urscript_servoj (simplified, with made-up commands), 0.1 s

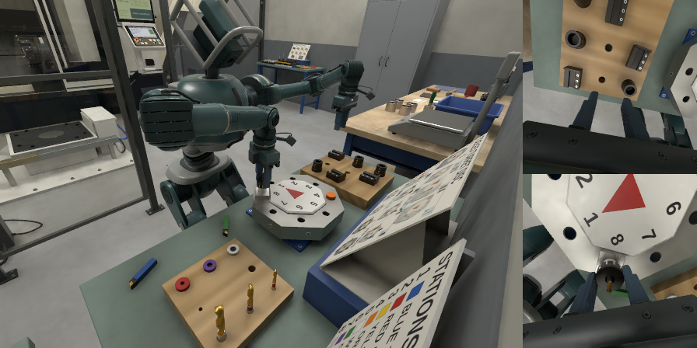R joints 111 29 -102 127 -77 77 -151, 310 -67 939, 1 1 -100, 91 -41 0, 38. L joints 100 70 -75 111 102 -111 35, 387 337 1038, 0 0 -100, -14 -99 0, 36. Torso joints 335. Base. Camera 687 -593 1350, -51 69 -51, 79 61 4
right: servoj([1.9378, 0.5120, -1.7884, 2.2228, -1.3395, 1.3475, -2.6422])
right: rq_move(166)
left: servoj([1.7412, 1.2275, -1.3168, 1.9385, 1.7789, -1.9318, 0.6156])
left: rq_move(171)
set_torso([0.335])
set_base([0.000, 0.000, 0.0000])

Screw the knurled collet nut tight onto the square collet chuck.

right: servoj([1.9315, 0.5110, -1.7935, 2.2246, -1.3502, 1.3436, -2.6389])
right: rq_move(189)
